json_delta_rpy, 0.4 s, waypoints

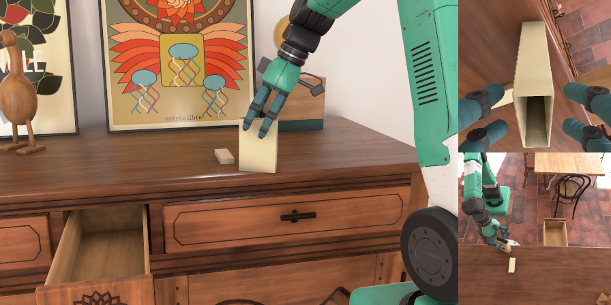R 205 -460 1282, 38 -18 -91, 43 90 0, 51, tips 18 -34 147, 18 33 146, -18 33 146, -18 -33 146. Camera 450 426 1480, -19 -94 -27, -98 20 0

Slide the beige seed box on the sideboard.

{"arm": {"position": {"x": 0.0, "y": 0.0, "z": 0.4}, "grip": 0.18, "thumb": {"thumb_x": 0.0, "thumb_y": 16.1, "thumb_z": 0.1}, "index": {"index_x": 0.0, "index_y": -15.0, "index_z": 0.1}, "middle": {"middle_x": 0.0, "middle_y": -15.0, "middle_z": 0.1}, "ring": {"ring_x": 0.0, "ring_y": 15.0, "ring_z": 0.1}}}
